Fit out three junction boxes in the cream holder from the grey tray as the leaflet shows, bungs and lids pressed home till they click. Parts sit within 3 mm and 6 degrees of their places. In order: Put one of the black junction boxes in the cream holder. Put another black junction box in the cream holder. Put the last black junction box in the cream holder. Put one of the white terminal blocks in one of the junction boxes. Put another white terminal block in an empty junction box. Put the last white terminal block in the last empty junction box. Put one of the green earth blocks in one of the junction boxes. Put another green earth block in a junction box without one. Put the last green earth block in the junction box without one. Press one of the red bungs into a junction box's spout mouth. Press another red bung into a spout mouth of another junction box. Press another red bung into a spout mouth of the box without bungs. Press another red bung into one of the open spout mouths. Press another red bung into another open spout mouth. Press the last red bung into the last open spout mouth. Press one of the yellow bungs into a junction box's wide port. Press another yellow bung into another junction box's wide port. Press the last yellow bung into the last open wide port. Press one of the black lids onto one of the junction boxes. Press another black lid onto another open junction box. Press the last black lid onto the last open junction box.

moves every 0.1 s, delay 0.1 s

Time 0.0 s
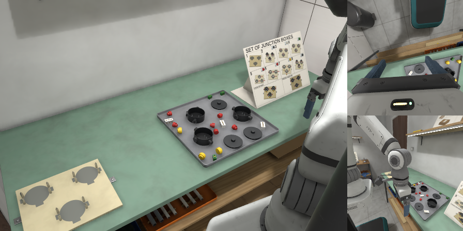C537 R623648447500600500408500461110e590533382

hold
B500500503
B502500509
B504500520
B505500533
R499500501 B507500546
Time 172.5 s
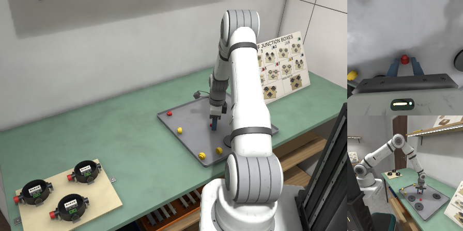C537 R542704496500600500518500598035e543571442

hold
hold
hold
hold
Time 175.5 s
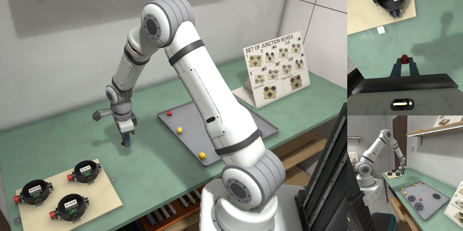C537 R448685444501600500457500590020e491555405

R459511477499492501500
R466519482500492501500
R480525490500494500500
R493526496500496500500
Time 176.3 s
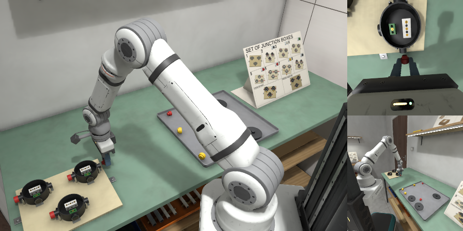C537 R434701436501600500446500584020e478566405

hold
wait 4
R500500499
R499500497500501500500
R498500496
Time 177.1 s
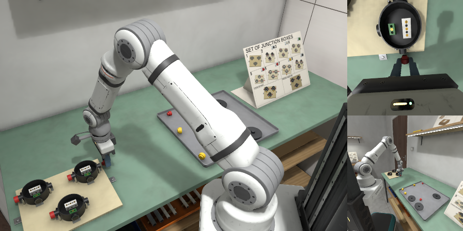C537 R434701436501600500446500584020e478566405

R497500496
R496500496
R496500497
R495500497
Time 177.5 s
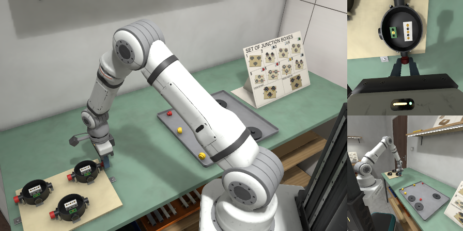C537 R432701434501600500447500585020e477567404

R495500497
R494500496
R493500496
hold
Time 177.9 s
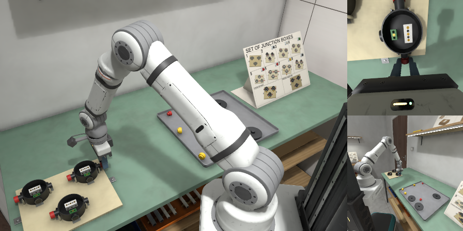C537 R431701433501600500447500585020e476567403

R498500499
R500500500
hold
hold
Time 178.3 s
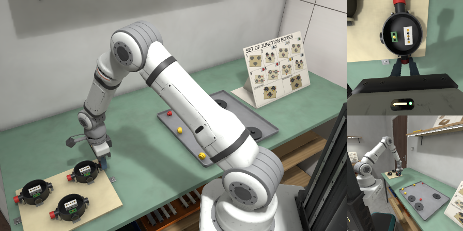C537 R431701433501600500447500585020e476567403

R500500500500500500510
R500500500500500500508
hold
hold
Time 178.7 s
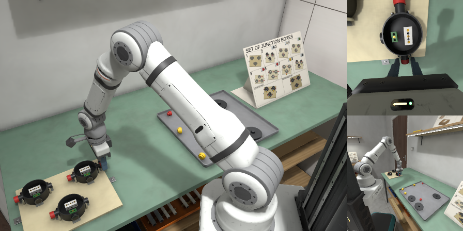C537 R431701433501600500447500585030e476567403

hold
hold
hold
hold
R501489500
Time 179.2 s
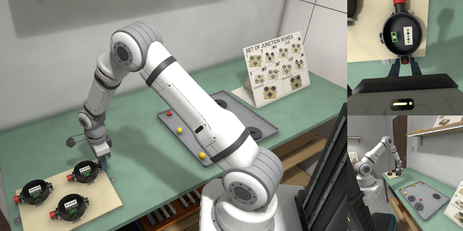C537 R431701433501600500447500585028e476567403

R501478501
R505468507500501501500
R510467514500501500496
R519473527500502500500
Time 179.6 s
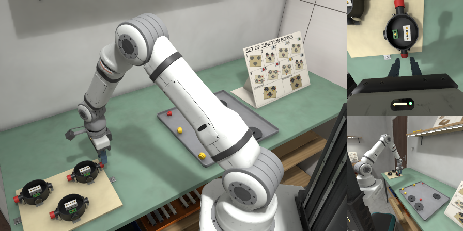C537 R432692435500600500448500585028e480562402

R528483537
R533492543500502500500
R534496545500502500500
R534499545500502500500
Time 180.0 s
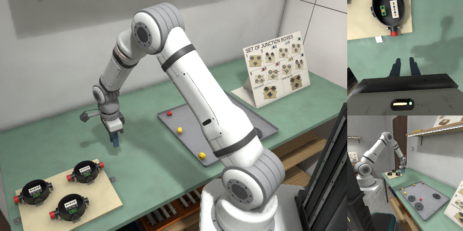C537 R444685452500600500450500587024e490558409

R534500545500502499500
R534500545500502499500
R533500544501502500500
R534500544501502500500
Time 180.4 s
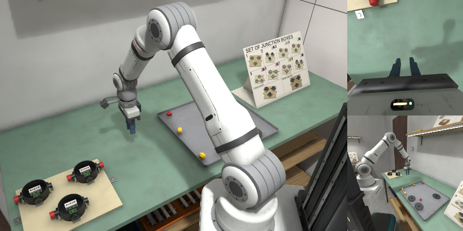C537 R458685470500600500452500588024e498561419

R534500545500502500500
R534500545500502500500
R534500545500502499500
R533499544501502499500
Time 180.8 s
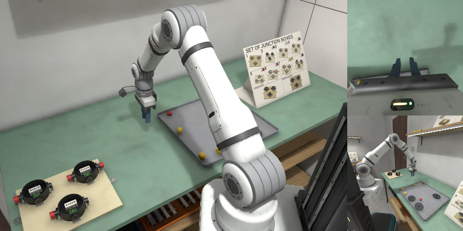C537 R471685489500600499455500589024e505565428

R533500544501502500500
R534501544500502500500
R533502544500502500500
R531508542500502500500
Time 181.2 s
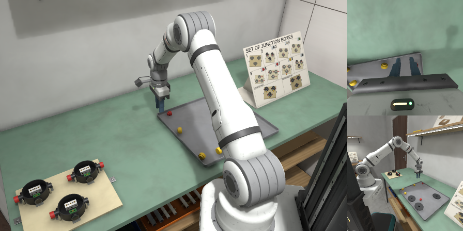C537 R485685507500600499457501590024e513573437

R528514538501502500500
R521521527
R512524516501501499500
R505517506
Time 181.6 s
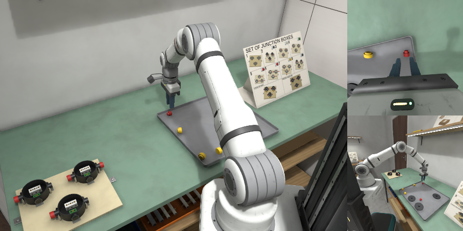C537 R493693519500600500459500591024e517583445

hold
hold
hold
hold
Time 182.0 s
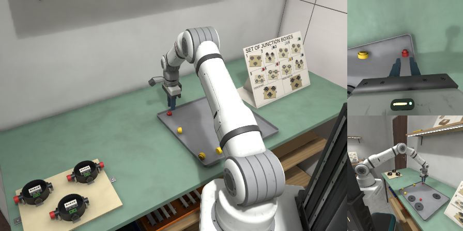C537 R494695519501600500459500591024e517584445

hold
hold
R500507500
R500514501
R500518501
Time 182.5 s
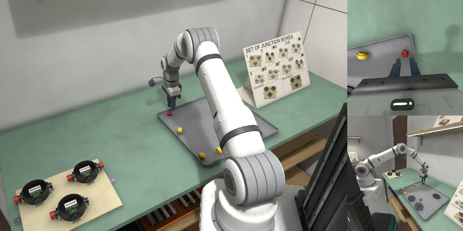C537 R494697519501600500459500591024e516586446

R500518501
R500515500
R500512500
R500506500
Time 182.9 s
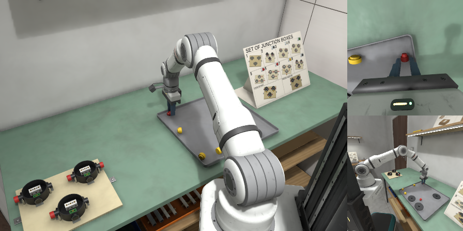C537 R494704519501600500459500591024e516590448

hold
R500500500
R500500499500500501476
hold
R500499500500500500500
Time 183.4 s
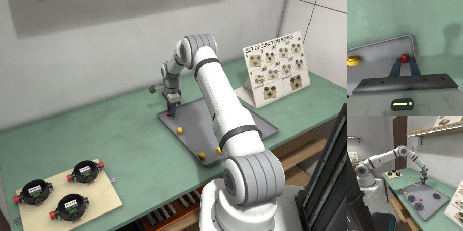C537 R494704519500600500459500591021e516590448

hold
R500500500
hold
hold
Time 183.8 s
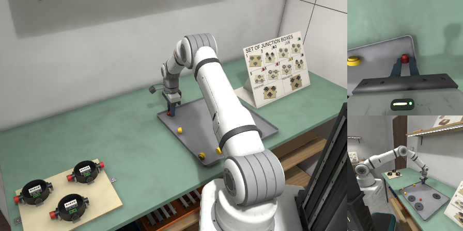C537 R494704519500600500459500591020e516590448

hold
R500488500
R499476500
R495463496
R490461488500499500500
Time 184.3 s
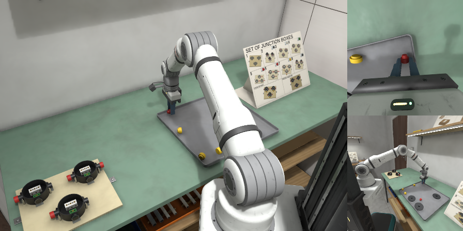C537 R493698519500600500459500591020e516585446

R479466476
R469476465499498500500
R461487459499498500500
R459495457499498500500
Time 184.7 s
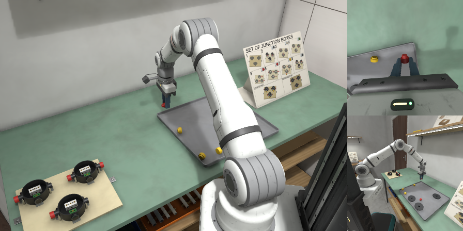C537 R484686508500600500457500591020e511573437

R460499456500498500500
R460500456500498500500
R460500457500498500500
R459500457499498500500
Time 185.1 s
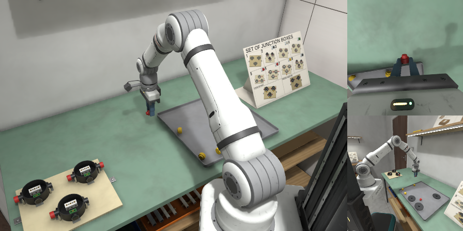C537 R468685491501600501455500589020e502567427

R459500456499498501500
R459499456
R460499456500498500500
R460500457500498500500
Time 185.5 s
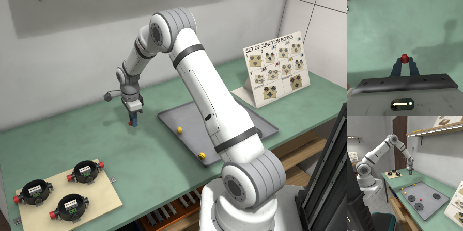C537 R452685473500600500453500588020e493563418

R460500457500498500500
R460500456
R460500456499498501500
R460500456499498501500
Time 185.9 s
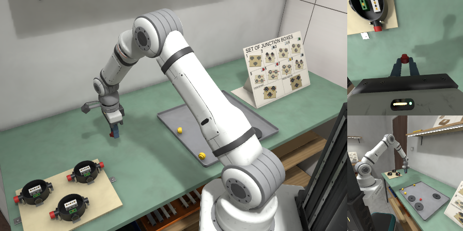C537 R435685455501600501451500587020e485563409

R460499456500498500500
R460499456500498500500
R460500456
R460500457499498501500
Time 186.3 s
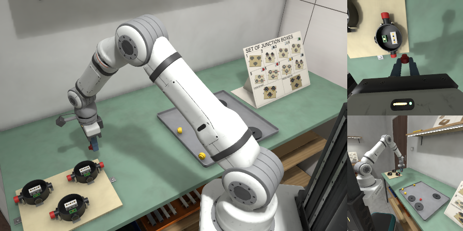C537 R419685437501600500448500586020e476564399

R460501457
R461503458500498500500
R465510462500498500500
R471517468
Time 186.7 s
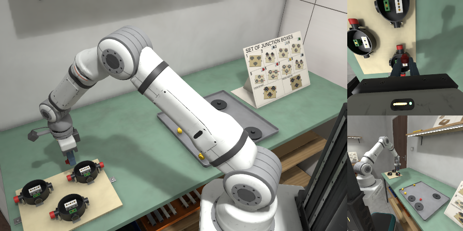C537 R404686419501600500446500584020e468569390

R483524481500499501500
R494527493500499501500
R500527500
R500523501
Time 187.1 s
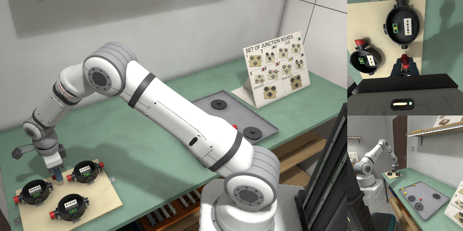C537 R398696413500600500445500583020e462576389

R500514500
hold
hold
hold
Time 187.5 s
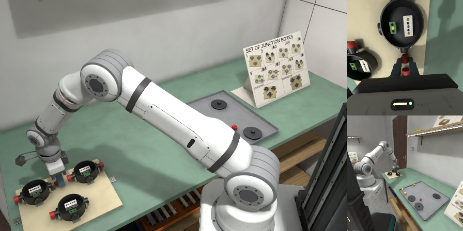C537 R398701413500600500445500583020e461578390

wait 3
R499500500
R497500499
R496500497500501500500
R496500497
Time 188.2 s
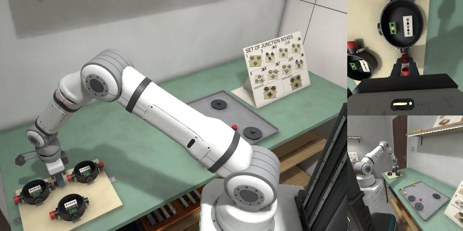C537 R397701412500600500445500584020e461579389

R496500497
R495500497
R495500497
R495500497
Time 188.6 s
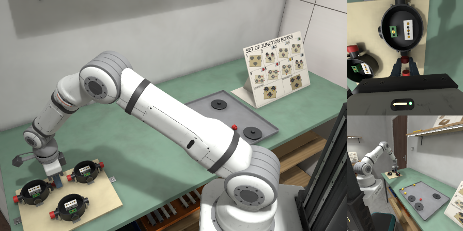C537 R395701411500600500446500584020e460580389

R494500496
R493500496
hold
R498501499
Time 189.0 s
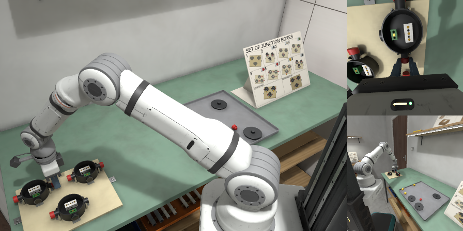C537 R394701410501600500446500584020e459581388

R500501500
R501500500
hold
hold
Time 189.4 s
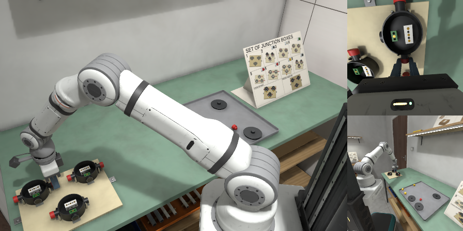C537 R394701410500600500446500584020e459580388

hold
R500500500500500500510
R500500500500500500508
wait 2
R500500500
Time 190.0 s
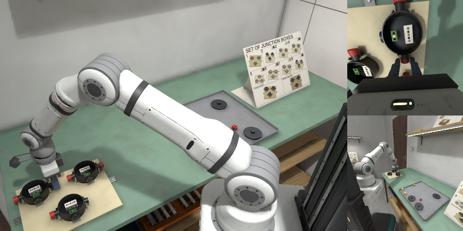C537 R394701410500600500446500584028e459580388

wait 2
R500488500
R502476501500499500500
R510466505500496500500
R521465510500493500507
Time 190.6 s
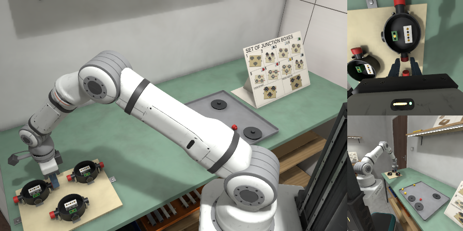C537 R394695411500600500445500583028e462575388

R534473517500489500500
R546483523500487499500
R553493526500486499500
R554497526500486499500
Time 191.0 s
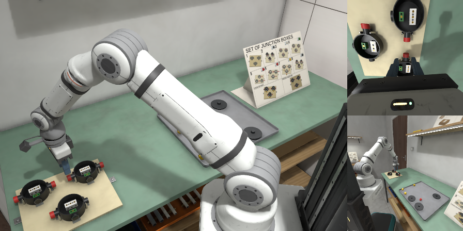C537 R409685418500600500433500574035e473563391

R555500526500486500500
R554500526500487500500
R554500527500487499500
R554500526500486499500
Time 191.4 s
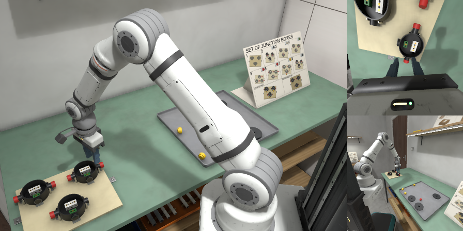C537 R431685429499600500420499560035e484556398

R554500526500486499500
R555500526500486499500
R554499527500486500500
R554500527500486500500
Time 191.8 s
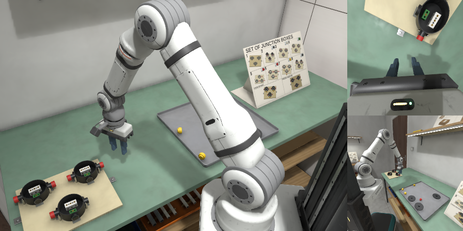C537 R453685440500600500409500542035e496551404

R554500527500487499500
R554500526501487499500
R554500526501486499500
R555499526500486499500
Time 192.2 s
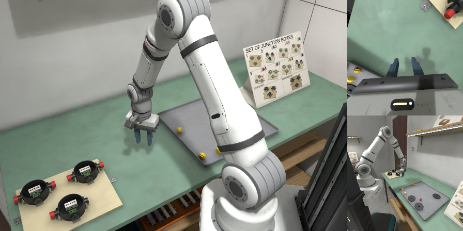C537 R474685451500600500403500524035e507549410

R555500527500486499500
R554500527500486500500
R554500526500486500500
R554500526500486499500
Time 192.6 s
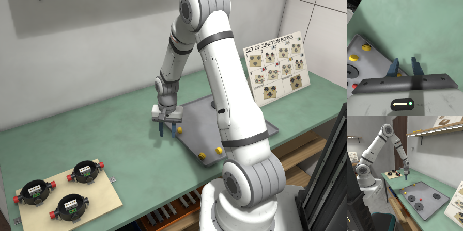C537 R496685462499600500400499505035e519549416

R555500526501486499500
R554500527501486499500
R554500527500487499500
R554500527500486499500
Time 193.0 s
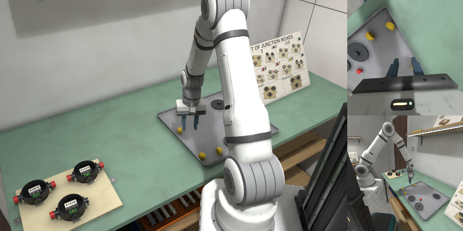C537 R518685473499600500401499485035e531550422

R554500527500486499500
R555500526500486499500
R554500526500487499500
R553501526500487500500
